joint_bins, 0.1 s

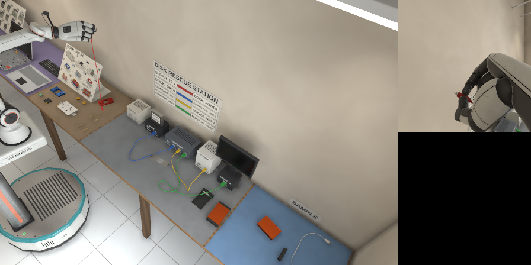R joints -13 -20 114 106 -42 -40, 656 4 647, 84 6 -54, 40 -75 53, 0, tips 26 51 154, 26 77 157, 9 64 89, -14 61 79, -31 59 72. Torso joints 564. Base. Camera -66 -1479 1550, 53 43 -73, 71 -70 11

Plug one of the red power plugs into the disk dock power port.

128 128 128 128 128 128 0 128 128 128 128 128 128 128 128 128 128 128 128 128 128 128 128 127 132 128
